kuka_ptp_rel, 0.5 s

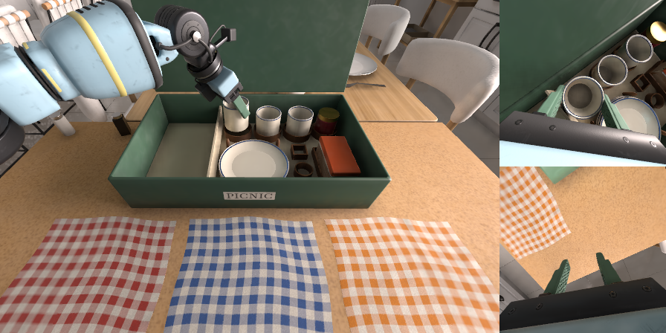R joints 141 73 -78 102 -80 113 -43, 466 -441 186, 1 0 -100, 96 -27 1, 50. L joints 133 17 -91 64 -83 64 -4, 710 36 98, 30 -38 -88, -77 -64 1, 65. Torso joints 244. Base. Head 0 48. Camera 241 0 391, 67 0 -74, 0 -100 0

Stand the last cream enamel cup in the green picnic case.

L: PTP_REL {A1 -0.73, A2 0.18, A3 -0.37, A4 0.71, A5 -0.61, A6 -0.89, A7 0.50}
L: GRIP(54.8)
